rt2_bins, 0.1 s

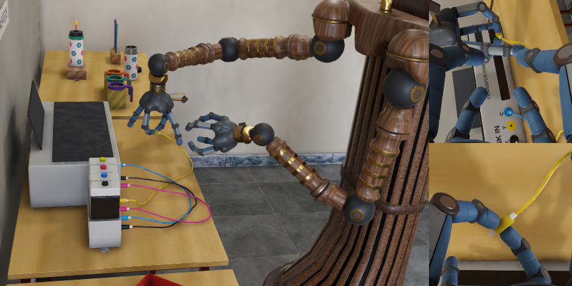R 710 -381 68, 1 -1 -100, 76 65 0, 9, tips 0 -15 162, 117 0 176, 0 13 162, -123 0 175. L 591 -230 125, 62 -73 -28, -67 -31 -68, 65, tips 0 43 179, 42 0 179, 0 -42 179, -42 0 179. Base. Camera 1213 1594 959, -33 -85 -41, -94 32 9

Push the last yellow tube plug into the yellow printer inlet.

0 127 130 129 128 129 127 255 128 128 128 128 128 128 128 128 128 127 128 127 128 128 128 128 128 128 169 128 128 128 128 128 128 128 128 128 128 128 128 128 128 128
